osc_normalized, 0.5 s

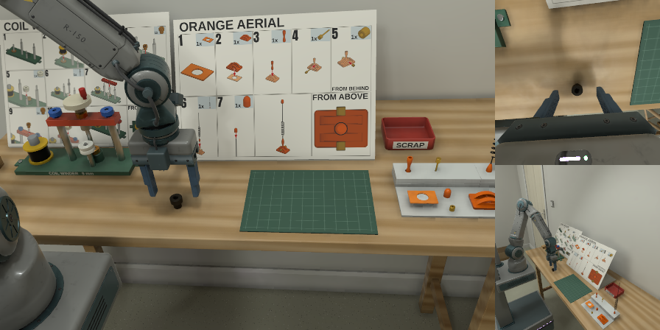R 292 -220 45, 0 0 -100, 0 -100 0, 73. Camera -341 -481 572, 79 15 -59, 12 -99 -9

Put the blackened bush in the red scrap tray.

[0.003, 0.004, -0.100, 0.000, 0.000, 0.000, 0.23]
